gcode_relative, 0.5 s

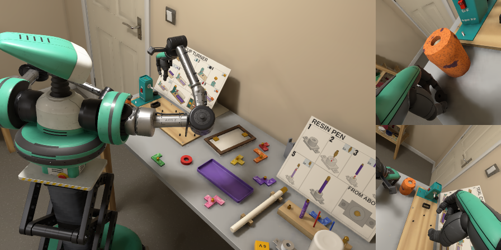R 396 -300 308, 0 -1 -100, 82 58 0, 23, tips 15 21 124, 15 73 125, 6 43 74, -10 41 66, -21 39 60. L 413 -39 18, -1 0 -100, -93 -37 1, 12, tips 15 -26 124, 15 -63 125, 6 -44 66, -9 -40 58, -21 -40 53. Base. Camera -924 -569 1068, 79 8 -61, 15 -99 6

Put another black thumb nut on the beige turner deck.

T2 G91 G1 X23.9 Y51.6 Z62.2 A0.4 B0.0 C8.8 S0.0
T2 M100 (middle) 0.1 -1.1 -3.0
T2 M100 (ring) -0.7 -1.5 -1.6
T2 M100 (little) -0.5 -1.3 -1.8
